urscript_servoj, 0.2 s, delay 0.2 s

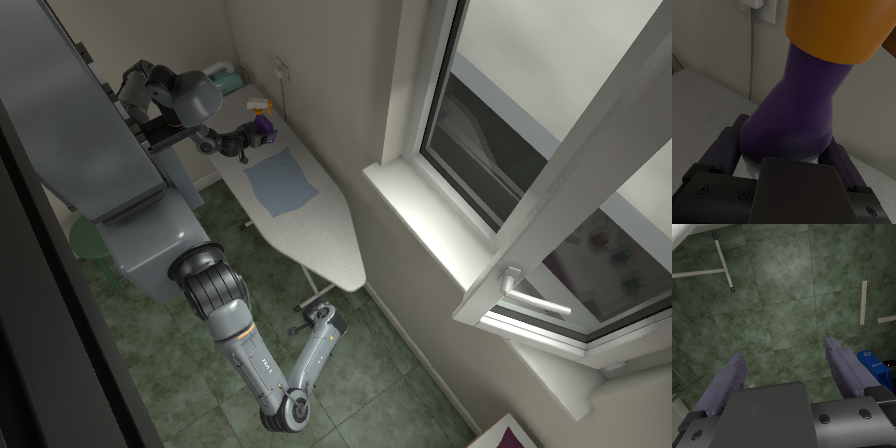R joints -10 53 -32 108 -59 -48 102, 236 -314 982, 0 0 -100, 0 -100 0, 94. L joints 54 63 -121 99 44 -53 90, 486 438 1093, 80 33 -50, 38 -92 0, 82. Torso joints 740. Base. Camera 95 -651 2518, 24 37 -90, 82 -57 -2
servoj([-0.1731, 0.9182, -0.5507, 1.8907, -1.0377, -0.8378, 1.7843]) # right
rq_move(0) # right
servoj([0.9384, 1.0981, -2.1127, 1.7273, 0.7655, -0.9242, 1.5702]) # left
rq_move(34) # left
set_torso([0.740])
set_base([0.000, 0.000, 0.0000])

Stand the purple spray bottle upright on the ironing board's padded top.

servoj([-0.1718, 0.9169, -0.5509, 1.8901, -1.0385, -0.8384, 1.7846]) # right
servoj([0.8704, 1.1253, -2.0959, 1.5244, 0.6649, -0.8160, 1.7860]) # left
rq_move(55) # left
